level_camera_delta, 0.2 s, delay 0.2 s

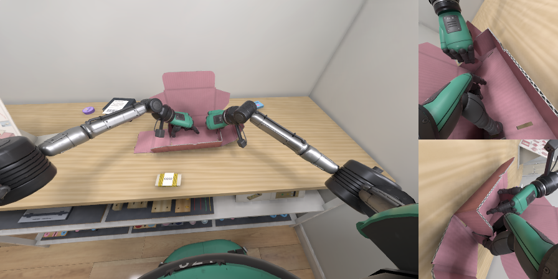R 37 440 488, 10 72 68, -99 16 -3, 0, tips 14 39 124, 17 51 125, 7 45 63, -10 43 56, -22 42 51. L -105 474 466, -6 97 24, -98 -1 -22, 69, tips 15 10 122, 15 -105 124, 6 -44 74, -10 -40 66, -21 -39 60. Base. Head -8 43. Camera 488, 1 74 67, 100 -1 0

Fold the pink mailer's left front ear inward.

R502517505498500499501t504530485i506473485m500499501r500500500l501500500 L496497498497497504482t500486502i501514502m500500500r500500500l500500500 B500500500 E500500
